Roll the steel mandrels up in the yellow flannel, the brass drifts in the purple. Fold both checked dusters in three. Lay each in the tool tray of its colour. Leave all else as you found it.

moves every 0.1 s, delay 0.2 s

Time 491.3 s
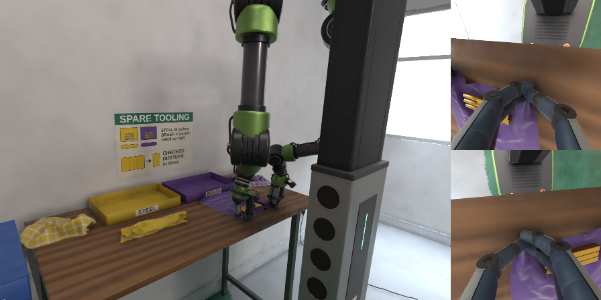C512 R562622531483598485427478435000t500497645i512500646m488505647e633529498 L527622500524595522430532437000t500504645i512502645m488494648e517533418

R517500482 L516500482
R515500484499500501500 L514499485
R511500488 L512500488
R508500491 L509500491
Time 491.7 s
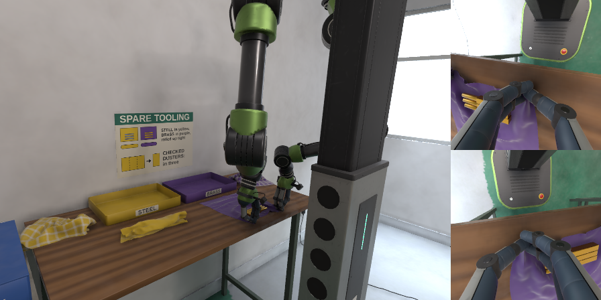C512 R567622525483597485428477435000t500497645i512500646m488505647e639527499 L533622494523595521429531436000t500504645i512502645m488494648e514533415

hold
hold
hold
R501499499
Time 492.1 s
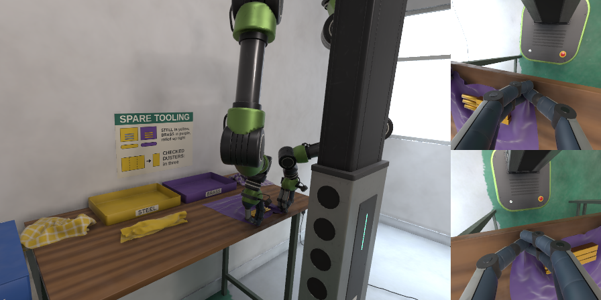C512 R570622522482597484428476435000t500497645i512500646m488505647e642526500 L535622491523595521429531436000t500504645i512502645m488494648e512532414

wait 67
R500497501 L499497500
R499494502499500501500 L498493501
R497490504 L496489503
R495487506 L494487505
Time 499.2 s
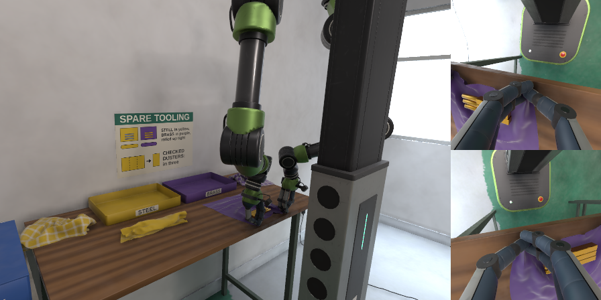C512 R570621522482597484428476435000t500497645i512500646m488505647e642526499 L535621492523595521429531436000t500504645i512503645m488494648e513532414

R494487508499500501500 L492487507
R492488510 L491488508
R490490511499500500500 L490490510499500499500
R488491512499500499500 L489492511
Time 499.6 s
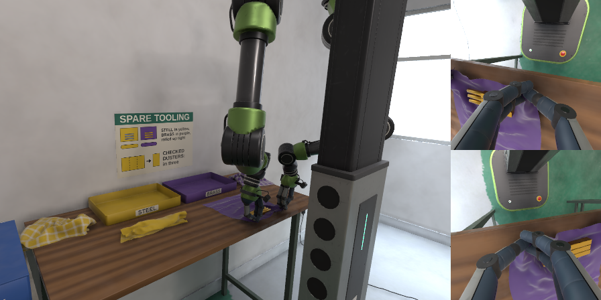C512 R568617524481597483428474436000t500497645i512500646m488505647e641526497 L533617493523595521429531436000t500504645i512503645m488494648e514532414

R487493513498500498500 L488493513498500498500
R487494514497500497500 L487495513497500498500
R487497514497500497500 L487496514497500497500
R487498514498500497500 L487498514497500497500
